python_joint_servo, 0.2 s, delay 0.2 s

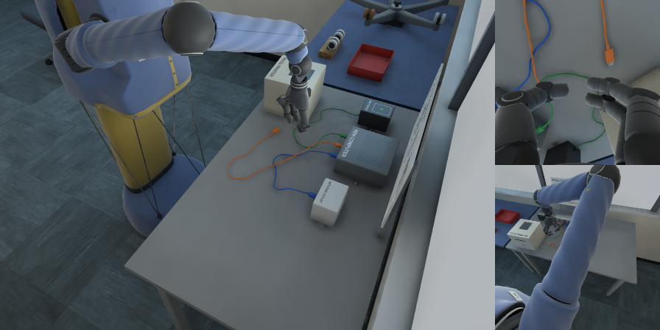R joints 114 5 -115 100 -61 18 38, 705 152 78, 2 3 -100, -83 55 0, 27, tips 0 -25 159, 15 24 160, -15 24 160. Torso joints 580. Base. Camera 1153 -809 976, -39 55 -73, 82 57 -1
arm.servo_j([1.992, 0.082, -2.014, 1.739, -1.072, 0.319, 0.668])
arm.gripper.move(0.027)
arm.move_thumb(0.000, -0.025, 0.159)
arm.move_index(0.015, 0.024, 0.160)
arm.move_middle(-0.015, 0.024, 0.160)
torso.move(0.580)
base.move(0.000, 0.000, 0.000)

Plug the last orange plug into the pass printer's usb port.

arm.servo_j([2.001, 0.101, -2.032, 1.925, -0.990, 0.266, 0.356])
arm.move_thumb(0.000, -0.026, 0.159)
arm.move_middle(-0.015, 0.024, 0.161)
torso.move(0.581)
base.move(0.000, 0.000, -0.001)
